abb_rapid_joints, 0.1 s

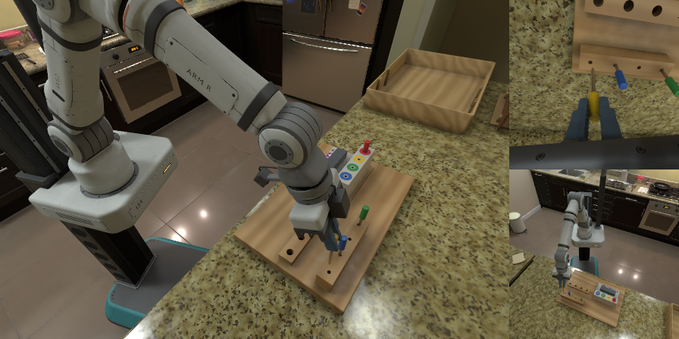R joints 11 30 93 3 35 -4, 697 -122 180, 37 -5 -93, 16 99 1, 12. Torso joints 554. Camera 665 -398 601, -25 68 -69, 96 29 -7
MoveAbsJ [11.3,30.5,93.0,2.8,34.6,-4.2], vmax, fine, tool0;
g_MoveTo 12.2;
Set_torso [553.5];

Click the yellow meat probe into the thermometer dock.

MoveAbsJ [8.3,27.3,92.8,3.1,38.8,-5.2], vmax, fine, tool0;
g_MoveTo 0.0;
